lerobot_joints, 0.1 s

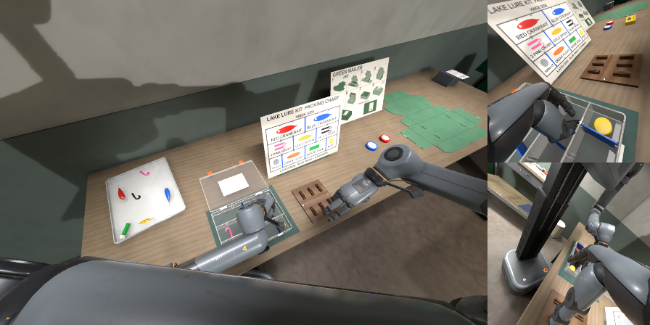R joints 33 84 -66 92 -54 73 59, 377 -300 155, -6 5 -100, -50 86 7, 96, tips 17 -13 122, 29 105 124, 6 107 125, -13 40 66. L joints -3 14 -59 101 -19 -55 65, 384 -73 31, -6 -26 -96, -99 13 3, 3, tips 17 -33 123, 25 -60 125, 6 -44 75, -13 -41 67. Torso joints 804. Base. Head 6 54. Camera 123 8 729, 58 6 -81, 10 -99 0
{"right_j1.pos": 33.3, "right_j2.pos": 83.5, "right_j3.pos": -65.7, "right_j4.pos": 92.3, "right_j5.pos": -53.6, "right_j6.pos": 73.4, "right_j7.pos": 59.2, "right_grip.pos": 100, "right_thumb_x.pos": 17.0, "right_thumb_y.pos": -13.1, "right_thumb_z.pos": 121.7, "right_index_x.pos": 28.9, "right_index_y.pos": 104.6, "right_index_z.pos": 124.0, "right_middle_x.pos": 5.6, "right_middle_y.pos": 106.9, "right_middle_z.pos": 124.8, "right_ring_x.pos": -13.1, "right_ring_y.pos": 40.1, "right_ring_z.pos": 66.4, "left_j1.pos": -3.0, "left_j2.pos": 14.2, "left_j3.pos": -59.4, "left_j4.pos": 100.7, "left_j5.pos": -18.5, "left_j6.pos": -55.3, "left_j7.pos": 64.8, "left_grip.pos": 3, "left_thumb_x.pos": 16.7, "left_thumb_y.pos": -32.8, "left_thumb_z.pos": 123.2, "left_index_x.pos": 24.7, "left_index_y.pos": -60.2, "left_index_z.pos": 125.1, "left_middle_x.pos": 5.6, "left_middle_y.pos": -43.7, "left_middle_z.pos": 75.0, "left_ring_x.pos": -13.1, "left_ring_y.pos": -40.5, "left_ring_z.pos": 66.5, "t1.pos": 804.0, "forward.pos": 0.0, "left.pos": 0.0, "turn_left.pos": 0.0, "pan.pos": 6.0, "tilt.pos": 54.2}

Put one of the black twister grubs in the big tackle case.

{"right_j1.pos": 33.2, "right_j2.pos": 83.6, "right_j3.pos": -65.7, "right_j4.pos": 92.4, "right_j5.pos": -53.6, "right_j6.pos": 73.4, "right_j7.pos": 59.2, "right_grip.pos": 100, "right_thumb_x.pos": 17.3, "right_thumb_y.pos": -12.9, "right_thumb_z.pos": 121.6, "right_index_x.pos": 29.5, "right_index_y.pos": 106.1, "right_index_z.pos": 122.9, "right_middle_x.pos": 5.6, "right_middle_y.pos": 107.1, "right_middle_z.pos": 124.8, "right_ring_x.pos": -13.1, "right_ring_y.pos": 40.2, "right_ring_z.pos": 66.4, "left_j1.pos": -3.1, "left_j2.pos": 14.2, "left_j3.pos": -59.5, "left_j4.pos": 101.3, "left_j5.pos": -18.6, "left_j6.pos": -55.7, "left_j7.pos": 64.7, "left_grip.pos": 5, "left_thumb_x.pos": 16.7, "left_thumb_y.pos": -30.9, "left_thumb_z.pos": 123.5, "left_index_x.pos": 25.2, "left_index_y.pos": -59.9, "left_index_z.pos": 125.0, "left_middle_x.pos": 5.6, "left_middle_y.pos": -43.7, "left_middle_z.pos": 75.1, "left_ring_x.pos": -13.2, "left_ring_y.pos": -40.5, "left_ring_z.pos": 66.7, "t1.pos": 804.0, "forward.pos": 0.0, "left.pos": 0.0, "turn_left.pos": 0.0, "pan.pos": 6.0, "tilt.pos": 54.2}
